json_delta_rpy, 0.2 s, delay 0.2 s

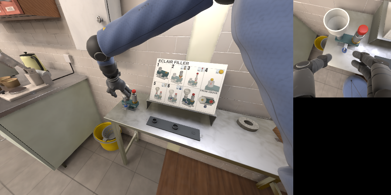R 688 246 182, 40 4 -91, -5 -100 -7, 60, tips 0 -42 177, 15 40 178, -15 40 178. Camera 144 8 562, 82 9 -57, 11 -99 0

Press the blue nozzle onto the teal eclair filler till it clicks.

{"arm": {"position": {"x": -13.8, "y": 1.1, "z": 1.8}, "rotation": {"roll": -0.8, "pitch": -7.4, "yaw": 3.3}}}
